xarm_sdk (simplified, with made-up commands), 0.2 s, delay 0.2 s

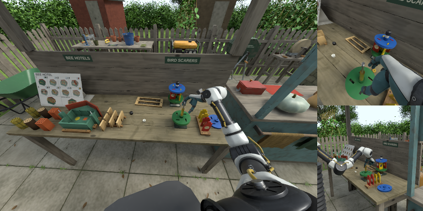R 530 -378 174, -2 43 -90, 100 -2 -4, 67, tips 15 6 125, 24 86 126, 6 88 125, -10 40 66, -22 39 60. Base. Camera 81 -30 689, 70 -22 -68, -30 -95 0
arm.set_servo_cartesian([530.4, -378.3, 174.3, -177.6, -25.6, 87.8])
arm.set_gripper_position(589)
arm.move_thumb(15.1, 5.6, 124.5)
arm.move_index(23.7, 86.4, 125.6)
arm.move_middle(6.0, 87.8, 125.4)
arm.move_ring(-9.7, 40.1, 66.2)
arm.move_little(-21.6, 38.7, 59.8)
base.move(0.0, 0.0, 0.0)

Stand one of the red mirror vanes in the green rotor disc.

arm.set_servo_cartesian([486.8, -418.7, 173.6, -176.5, -9.3, 81.4])
arm.set_gripper_position(302)
arm.move_thumb(15.0, 22.5, 124.5)
arm.move_index(23.7, 71.1, 125.6)
arm.move_middle(6.0, 71.9, 125.4)
arm.move_ring(-9.7, 40.0, 66.1)
arm.move_little(-21.4, 39.2, 59.3)
base.move(-0.1, -0.2, 0.0)
